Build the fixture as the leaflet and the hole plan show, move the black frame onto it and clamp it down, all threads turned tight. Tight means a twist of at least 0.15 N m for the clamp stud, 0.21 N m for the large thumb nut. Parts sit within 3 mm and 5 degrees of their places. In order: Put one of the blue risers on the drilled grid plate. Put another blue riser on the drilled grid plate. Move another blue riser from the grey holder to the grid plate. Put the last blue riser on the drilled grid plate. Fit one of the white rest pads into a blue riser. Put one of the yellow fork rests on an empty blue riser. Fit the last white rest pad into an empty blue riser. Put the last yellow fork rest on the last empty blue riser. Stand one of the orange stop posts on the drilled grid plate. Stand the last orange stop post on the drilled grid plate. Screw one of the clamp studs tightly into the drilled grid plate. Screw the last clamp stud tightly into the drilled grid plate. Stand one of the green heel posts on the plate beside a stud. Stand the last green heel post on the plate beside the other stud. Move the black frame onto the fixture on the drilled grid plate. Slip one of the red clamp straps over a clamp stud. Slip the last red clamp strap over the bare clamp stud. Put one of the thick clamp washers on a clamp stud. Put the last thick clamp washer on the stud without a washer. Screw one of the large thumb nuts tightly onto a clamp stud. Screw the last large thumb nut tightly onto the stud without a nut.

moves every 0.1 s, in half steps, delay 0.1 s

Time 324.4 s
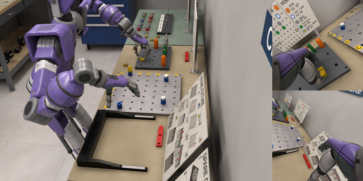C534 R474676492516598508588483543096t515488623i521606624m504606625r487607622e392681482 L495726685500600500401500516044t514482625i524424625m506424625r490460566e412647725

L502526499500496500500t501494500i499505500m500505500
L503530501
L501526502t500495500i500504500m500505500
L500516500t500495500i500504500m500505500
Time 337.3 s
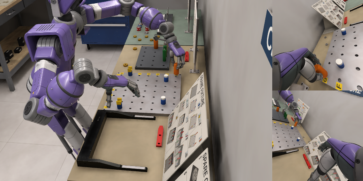C534 R474676492515599508588483543096t515488623i521606624m504606625r487607622e392681482 L544718629500600500441500580024t515472624i524434626m506434625r490458556e475646690

L499510498
L499520498
L500524500
L501520502
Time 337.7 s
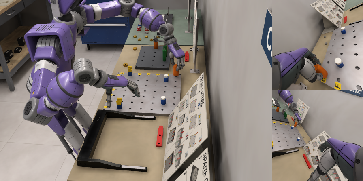C534 R474676492515598508588483543096t515488623i521606624m504606625r487607622e392681482 L544721629500600500441500581024t515472624i524434626m506434625r490458556e475647690

L500514500
L500504500
hold
hold
Lt500493498i499504499m500504499
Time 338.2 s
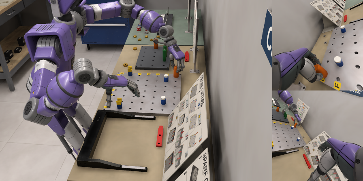C534 R474676492516598508588483543096t515488623i521606624m504606625r487607622e392681482 L544724629500600500441500581025t515473624i524434626m506434625r490458556e475649690

Lt500501500i500501500m500501500
Li500499500m500499500
Lt500501500i500498500m500498500
Lt500501500i500497500m500497500
Lt500503500i500497500m500497500
Lt500508500i500492500m500492500r500501504
Lr500501505
Lr500501505
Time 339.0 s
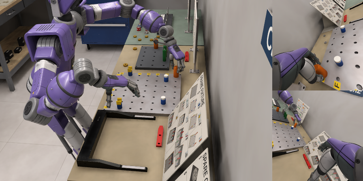C534 R474676492516598508588483543096t515488623i521606624m504606625r487607622e392681483 L544724629500600500441500581037t515479625i524427626m506427625r490458558e475649690

Li500499500r500501506
Lr500501505
hold
hold
